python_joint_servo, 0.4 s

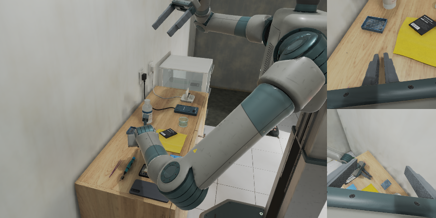R joints 83 43 -46 135 -101 90 44, 539 -107 557, 55 48 -68, 67 -74 3, 128. L joints 42 34 -75 96 -123 35 -9, 597 14 40, 30 -65 -70, -91 -42 0, 13. Torso joints 791. Base. Camera 282 878 726, 21 -86 -47, -97 -25 3
right.servo_j([1.451, 0.751, -0.796, 2.357, -1.762, 1.571, 0.763])
right.gripper.move(0.128)
left.servo_j([0.739, 0.593, -1.306, 1.670, -2.154, 0.612, -0.163])
left.gripper.move(0.013)
torso.move(0.791)
base.move(0.000, 0.000, 0.000)

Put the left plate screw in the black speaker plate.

right.servo_j([1.450, 0.752, -0.796, 2.359, -1.763, 1.571, 0.764])
left.servo_j([0.736, 0.528, -1.323, 1.582, -2.165, 0.584, -0.179])
base.move(0.000, 0.000, 0.001)
